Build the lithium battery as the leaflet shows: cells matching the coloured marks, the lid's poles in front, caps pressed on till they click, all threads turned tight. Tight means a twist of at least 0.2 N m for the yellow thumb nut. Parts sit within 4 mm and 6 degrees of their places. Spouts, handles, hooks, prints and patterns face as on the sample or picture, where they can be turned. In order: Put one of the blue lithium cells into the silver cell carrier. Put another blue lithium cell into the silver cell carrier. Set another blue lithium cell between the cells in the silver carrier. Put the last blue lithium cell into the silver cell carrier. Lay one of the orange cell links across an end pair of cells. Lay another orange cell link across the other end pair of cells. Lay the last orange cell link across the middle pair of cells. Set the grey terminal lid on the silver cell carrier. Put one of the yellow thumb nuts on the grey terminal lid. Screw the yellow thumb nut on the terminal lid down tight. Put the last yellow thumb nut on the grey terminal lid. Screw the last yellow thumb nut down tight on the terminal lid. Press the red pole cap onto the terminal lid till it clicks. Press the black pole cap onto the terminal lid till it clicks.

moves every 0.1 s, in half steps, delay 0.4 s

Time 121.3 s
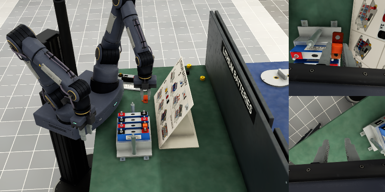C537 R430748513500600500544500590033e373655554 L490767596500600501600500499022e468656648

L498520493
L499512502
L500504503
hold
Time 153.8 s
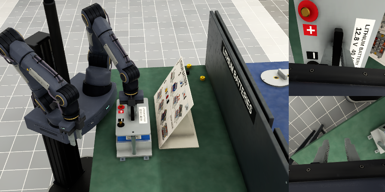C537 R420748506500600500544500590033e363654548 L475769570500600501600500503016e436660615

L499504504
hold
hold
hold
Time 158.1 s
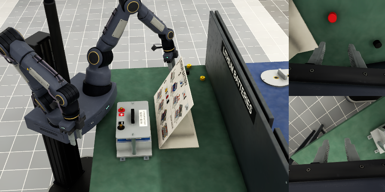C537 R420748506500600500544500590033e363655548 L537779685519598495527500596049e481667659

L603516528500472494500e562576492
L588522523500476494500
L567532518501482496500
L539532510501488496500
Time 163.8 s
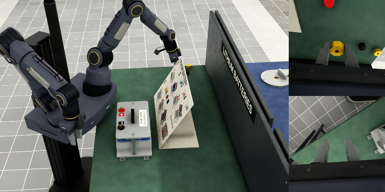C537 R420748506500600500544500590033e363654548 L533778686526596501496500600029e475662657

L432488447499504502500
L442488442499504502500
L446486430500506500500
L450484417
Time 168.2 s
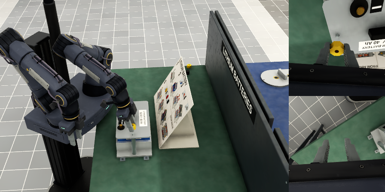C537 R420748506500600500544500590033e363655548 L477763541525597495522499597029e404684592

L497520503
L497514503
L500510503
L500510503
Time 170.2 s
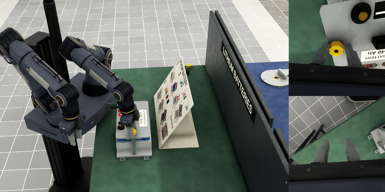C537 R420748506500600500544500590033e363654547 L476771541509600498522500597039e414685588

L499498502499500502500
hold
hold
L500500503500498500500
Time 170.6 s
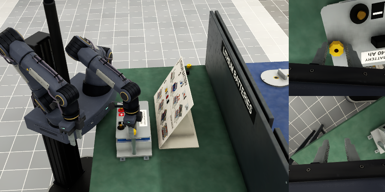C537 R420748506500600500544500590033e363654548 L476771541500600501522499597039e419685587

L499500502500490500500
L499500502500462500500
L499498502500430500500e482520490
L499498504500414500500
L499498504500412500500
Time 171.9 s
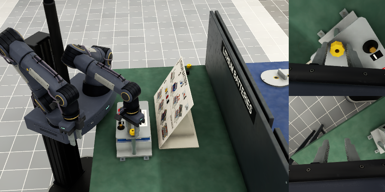C537 R420748506500600500544500590033e363654548 L476771541499600500417500555039e413694582

hold
hold
hold
hold
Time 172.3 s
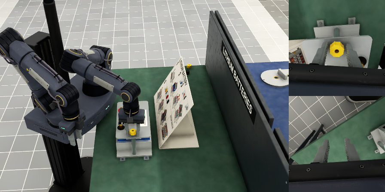C537 R420748506500600500544500590033e363654548 L476771541499600500401499510039e411697581

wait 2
L500498503498546499500e502494504
L500498503498592499500
L500498503500612500500
L500498503500612500500e515474510
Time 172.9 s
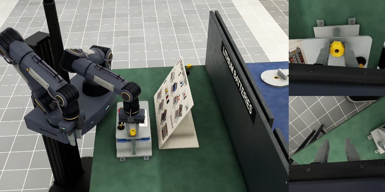C537 R420748506500600500544500590033e363654547 L476771541499600500401499511029e411696581

L500498503498610499500
L500498503498612499500
L500498503500612500500e520474514
L500498503499612502500
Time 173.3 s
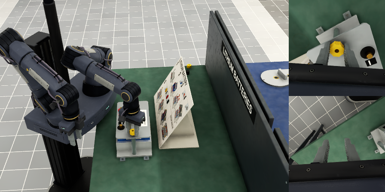C537 R420748506500600500544500590033e363654548 L476771541499600500427499568029e414692584

L500498503499614502500e524474515
L500498503499612502500
L500498503499612502500
L500498503499612502500e530476518
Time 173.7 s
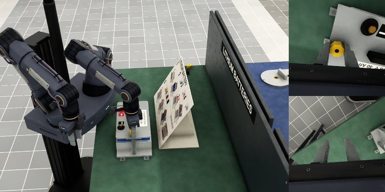C537 R420748506500600500544500590033e363654548 L476771541500600501500499600029e419686587

L500498503499610502500
L500498503499610502500
L500498503499612502500e535480517
L500498503500612503500
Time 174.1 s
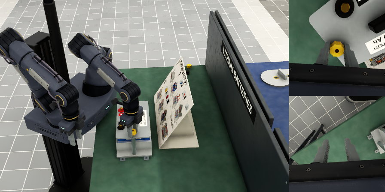C537 R420748506500600500544500590033e363655548 L476771541500600500575499567029e425680590

L500500503502612501500
L500500503502610501500e539484515
L500500503502612501500
L500500503502612501500e537490516
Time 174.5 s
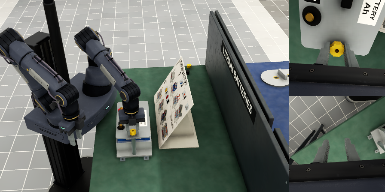C537 R420748506500600500544500590033e363655548 L476771541500600500599500490029e432676594

L500498503502612501500
L500498503502612501500
L500498503502610501500e538496514
L500498503502612501500
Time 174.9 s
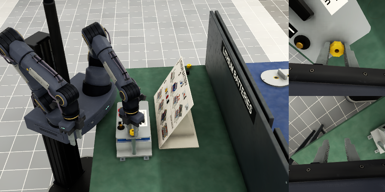C537 R420748506500600500544500590033e363654547 L476771541501600500560500420029e440672598

L500498503500610500500
L500500503500614500500e536502513
L500500503502614501500e554506517
L500500503500606500510e576512525
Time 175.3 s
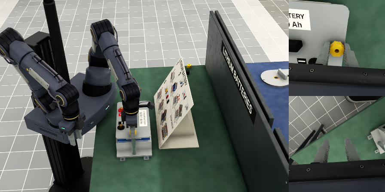C537 R420748506500600500544500590033e363654548 L476772541500600500482500402029e449671601

L500498503500562500500e560512520
L500498503500512500500e532510509
L497500503500456500500
L496500505500414500500
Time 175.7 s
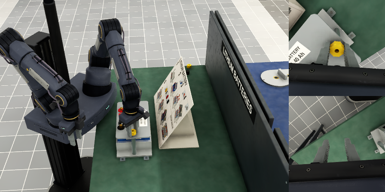C537 R420748506500600500544500590033e363654548 L476772541500600500415500447029e460672606

L497498503500394500500
L499498502500390500500
L499500502500386500500
L499500504500388500500
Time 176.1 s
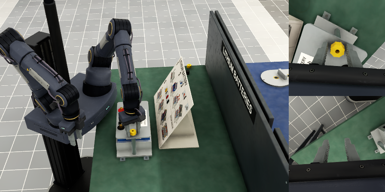C537 R420748506500600500544500590033e363655548 L476772541500600500418500443039e462672607

L499498504500388500500
L499498504500388500500e459500480
L499498502500386500500
L499498502500390500500
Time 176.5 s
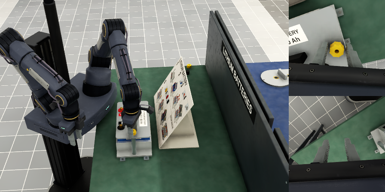C537 R420748506500600500544500590033e363655548 L476772541500600500486500401039e455671604

L500500503500390500500
L499500504500390500500e459508480
L497498503500388500500
L499498502500390500500
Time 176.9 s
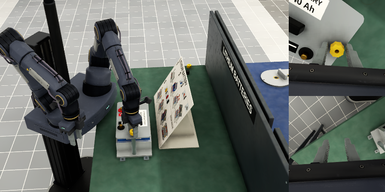C537 R420748506500600500544500590033e363654548 L476771541500600500564500423039e447671601

L500498503500388500500
L500498503500388500500e460518479
L499500502500390500500
L499500502500388500500
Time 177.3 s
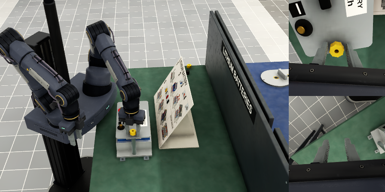C537 R420748506500600500544500590033e363654548 L476772541500600500600500495039e439673597

L500498503500386500500
L499498504500386500500e462524480
L497498503500388500500
L499500502500388500500
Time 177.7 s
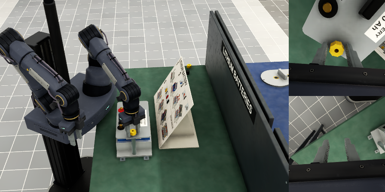C537 R420748506500600500544500590033e363655548 L476772541500600500572500570039e431677593

L500498503500388500500
L500498503500390500500e469528481
L500498503500390500500
L497500503500390500500
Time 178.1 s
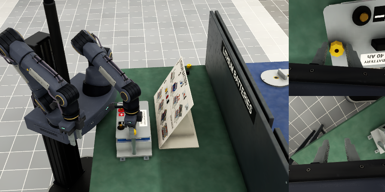C537 R420748506500600500544500590033e363655548 L476772541500600500495500600039e423681589

L500500503500386500500
L500500503501394498461e476532485
L500498503501434498500
hold
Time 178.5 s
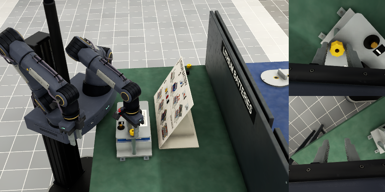C537 R420748506500600500544500590033e363654548 L476771541499600500424500565039e418687586

hold
hold
hold
hold
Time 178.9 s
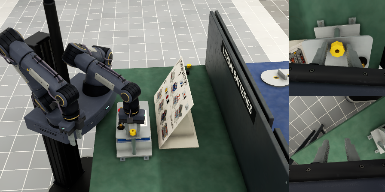C537 R420748506500600500544500590033e363654548 L476772541500600501401500510030e415691584

L500500503498548499500
L500500503498594499500
L500500503499612502500e522474514
L500500503499610502500
L500500503499612502500
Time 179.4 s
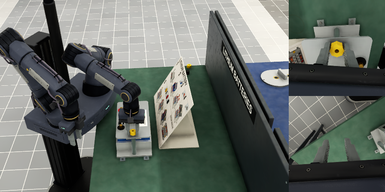C537 R420748506500600500544500590033e363654548 L476772541500600501401500513028e415690584

L500500503499614502500e528472516
L500500503499610502500
L500500503499612502500
L500500503499612502500e534478516
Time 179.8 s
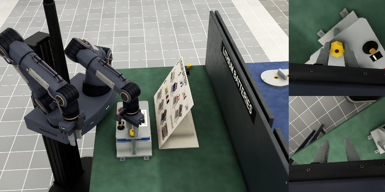C537 R420748506500600500544500590033e363655548 L476772541500600500442500582028e421684588

L500500503502610501500
L500500503502612501500
L500500503502612501500
L500500503502612501500e537486516
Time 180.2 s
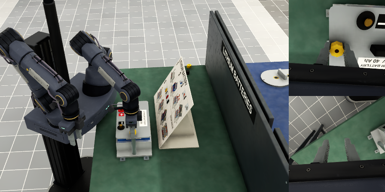C537 R420748506500600500544500590033e363654548 L476772541500600500521500598028e427679591

L500500503502612501500
L500500503502614501500
L500500503502612501500e536492513
L500500503500614500500
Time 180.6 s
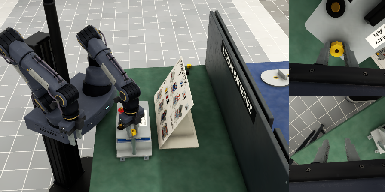C537 R420748506500600500544500590033e363655548 L476772541500600500586500551028e435674595

L500500503500610500500
L500500503500610500500
L500500503500610500500e535498512
L500500503500612500500
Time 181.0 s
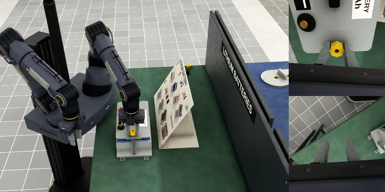C537 R420748506500600500544500590033e363654548 L476772541500600500595500469028e443672599

L500500503500614500500
L500500503500612500500
L500500503500610500500e532504512
L500500503500610500500
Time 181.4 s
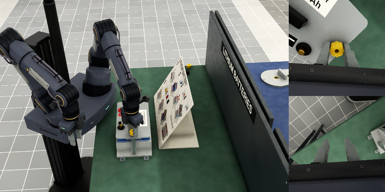C537 R420748506500600500544500590033e363654547 L476772541500600500543500410028e451671602

L500500503500614500500
L500500503500612500500
L500500503500602500510
L500500503500562500500e529510509
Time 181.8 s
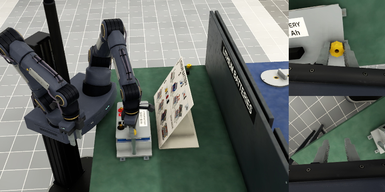C537 R420748506500600500544500590033e363654547 L476772541500600500462500408028e459672605

L500498503500512500500e519508506
L500498503500456500500
L499500504500414500500
L497498503500392500500
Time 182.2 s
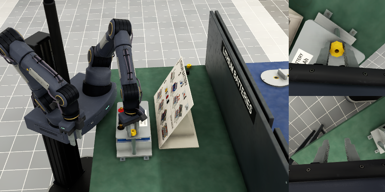C537 R420748506500600500544500590033e363654547 L476772541500600500408500460028e467674608

L497498503500388500500
L499498502500386500500
L497500503501388498500
L499498502501388498500
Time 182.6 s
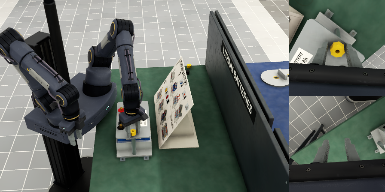C537 R420748506500600500544500590033e363655548 L476772541500600500430500429038e464673607

L500498503500390500500
L500498503500388500500e459498483
L499500504500388500500
L497498503500390500500
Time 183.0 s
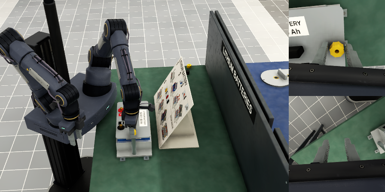C537 R420748506500600500544500590033e363655548 L476772541500600500506500400038e457672604

L500498503500386500500
L500500503501388498500
L499500502501388498500e454508479
L499498502500390500500
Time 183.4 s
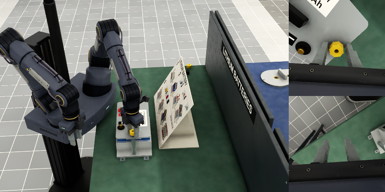C537 R420748506500600500544500590033e363654548 L476772541500600500578500437038e449671601

L497498503500386500500
L499498504500386500500
L500500503500390500500e459516480
L500500503498390499500
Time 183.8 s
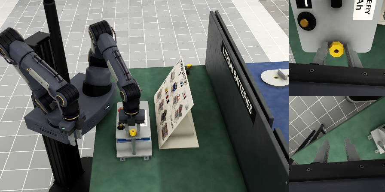C537 R420748506500600500544500590033e363654548 L476772541500600500599500515038e440673597

L499498502500390500500
L497498503500388500500
L500498503500388500500e463524482
L499500504500386500500
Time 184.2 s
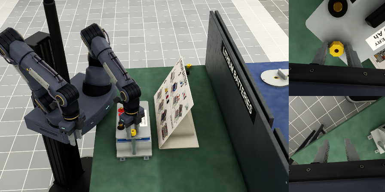C537 R420748506500600500544500590033e363654548 L476772541500600500555500584038e432676594

L499498502500386500500
L500498503500390500500
L500500503500388500500e470530482
L500500503500386500500
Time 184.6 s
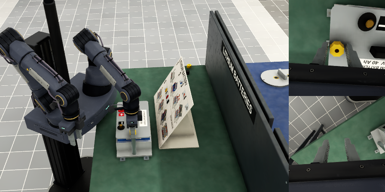C537 R420748506500600500544500590033e363655548 L476772541500600500475500597038e425680590

L497498503501396498462
L499498502500436500500
hold
L500500503500500500500
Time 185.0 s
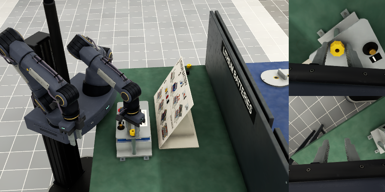C537 R420748506500600500544500590033e363655548 L476772541500600500412500547038e419686586

hold
hold
hold
hold
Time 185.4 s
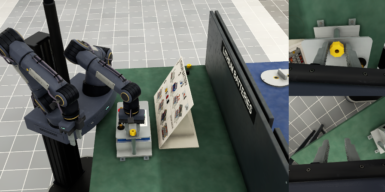C537 R420748506500600500544500590033e363655548 L476772541499600500401499510029e417688585

L500498503498546499500
L500498503498592499500e515480510
L500498503498612499500
L502498504498612499500
L502498504498610499500
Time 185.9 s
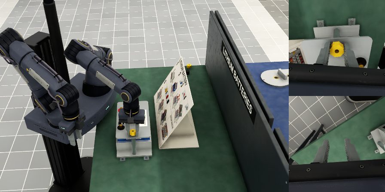C537 R420748506500600500544500590033e363655548 L476772541499600500401499514028e418687586

L502498504498610499500e527478515
L500498503500612500500
L500498503499614502500
L500498503499610502500
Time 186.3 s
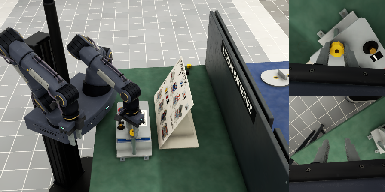C537 R420748506500600500544500590033e363654548 L476772541500600500443499582028e424681589

L500498503499612502500e534482516
L500498503499612502500
L502498501499612502500
L502498501499610502500
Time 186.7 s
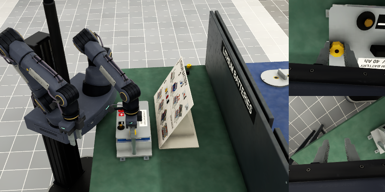C537 R420748506500600500544500590033e363654548 L476772541500600501522499598028e431676593

L500498503499612502500e539490515
L500498503500612503500
L500498503500612503500
L500498503500610503500
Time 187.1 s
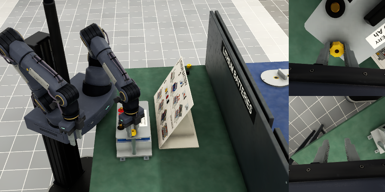C537 R420748506500600500544500590033e363654548 L476772541501600500587499550028e438673597

L500498503502612501500
L499498502502612501500e538502511
L499498502502612501500
L499498502502614501500
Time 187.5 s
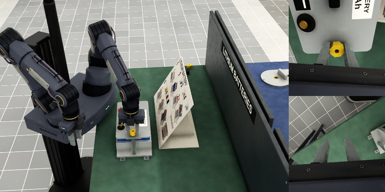C537 R420748506500600500544500590033e363654548 L476772541501600500595499470028e447671601

L500498503502612501500
L500498503502610501500e535508509
L499498504503610500500
L499498504503610500500
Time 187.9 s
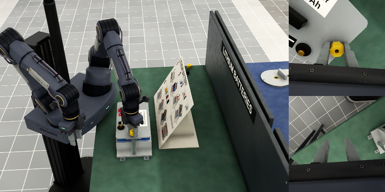C537 R420748506500600500544500590033e363655548 L476772541501600499542499409029e455671604

L499498504503612500500
L499498504503612500500
L499498504501606498510e527512505
L499498504501562498500
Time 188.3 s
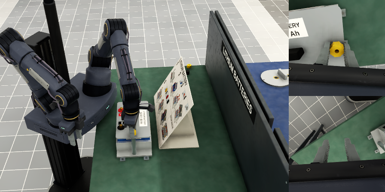C537 R420748506500600500544500590033e363655548 L476772541500600499461499408029e463673607

L499498504501514498500
L499498504501456498500
L499500502501414498500
L499500502501396498500
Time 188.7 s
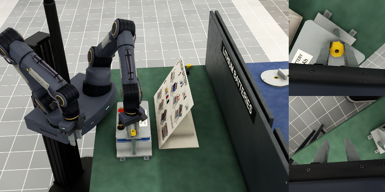C537 R420748506500600500544500590033e363655548 L476772541499600499408499460029e469675609

L500498503500388500500
L500498503500388500500e461490485
L500498503500388500500
L499498502500388500500
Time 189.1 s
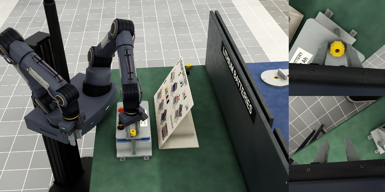C537 R420748506500600500544500590033e363655548 L476772541500600500430500428039e465673607

L499500504500388500500
L499500504501388498500
L497498503501388498500e456502481
L499498502500390500500
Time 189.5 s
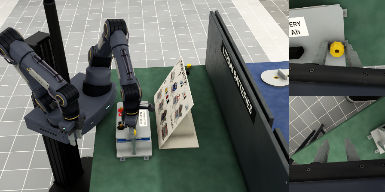C537 R420748506500600500544500590033e363654548 L476772541500600500506500400039e457672604

L499498502500390500500
L500498503500390500500e460506482
L500498503500388500500
L499498502500386500500
